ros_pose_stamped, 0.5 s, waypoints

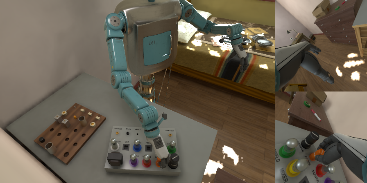R 638 -307 105, 3 0 -100, 99 -11 3, 17, tips 14 31 124, 23 63 124, 5 64 124. L 394 424 205, 0 0 -100, -100 0 0, 96, tips 15 12 123, 21 -106 124, 4 -106 125. Base. Camera 862 -518 816, -64 32 -70, 47 88 -3
right_pose: {position: {x: 0.6382, y: -0.3067, z: 0.1051}, orientation: {x: 0.744, y: 0.668, z: 0.012, w: 0.013}}
right_gripper: {position: 0.0175}
right_thumb: {thumb_x: 0.0145, thumb_y: 0.0311, thumb_z: 0.1236}
right_index: {index_x: 0.0230, index_y: 0.0630, index_z: 0.1240}
right_middle: {middle_x: 0.0048, middle_y: 0.0641, middle_z: 0.1239}
left_pose: {position: {x: 0.3944, y: 0.4242, z: 0.2055}, orientation: {x: -0.707, y: 0.707, z: -0.001, w: 0.000}}
left_gripper: {position: 0.0960}
left_thumb: {thumb_x: 0.0151, thumb_y: 0.0119, thumb_z: 0.1231}
left_index: {index_x: 0.0212, index_y: -0.1056, index_z: 0.1243}
left_middle: {middle_x: 0.0041, middle_y: -0.1062, middle_z: 0.1253}
base: {forward: 0.0000, left: 0.0000, turn_left: 0.000}

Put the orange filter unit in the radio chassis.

right_pose: {position: {x: 0.6376, y: -0.3078, z: 0.1086}, orientation: {x: 0.744, y: 0.669, z: 0.003, w: 0.004}}
right_gripper: {position: 0.0179}
right_thumb: {thumb_x: 0.0148, thumb_y: 0.0302, thumb_z: 0.1235}
right_index: {index_x: 0.0232, index_y: 0.0645, index_z: 0.1241}
right_middle: {middle_x: 0.0049, middle_y: 0.0655, middle_z: 0.1242}
left_pose: {position: {x: 0.3965, y: 0.4231, z: 0.2054}, orientation: {x: -0.707, y: 0.707, z: 0.000, w: 0.000}}
base: {forward: -0.0001, left: -0.0001, turn_left: 0.000}
